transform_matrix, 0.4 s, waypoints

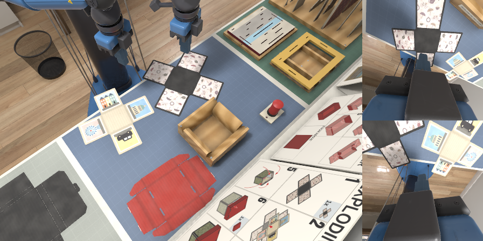R 341 -22 149, 0 0 -100, 44 -90 0, 0. L 408 164 149, 0 0 -100, 45 -89 0, 0. Base. Camera 845 -135 694, -38 24 -89, 55 83 -1
right matrix: 0.896 0.443 -0.003 0.341 0.443 -0.896 0.000 -0.022 -0.003 -0.001 -1.000 0.149; gripper: 0.000
left matrix: 0.895 0.447 -0.001 0.408 0.447 -0.895 -0.003 0.164 -0.003 0.002 -1.000 0.149; gripper: 0.000
base: 0.000 0.000 0.000

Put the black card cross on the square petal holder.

right matrix: 0.896 0.443 -0.002 0.340 0.443 -0.896 -0.001 -0.022 -0.002 -0.001 -1.000 0.149
left matrix: 0.895 0.447 -0.001 0.408 0.447 -0.895 -0.004 0.164 -0.002 0.003 -1.000 0.149
base: 0.048 0.023 0.117
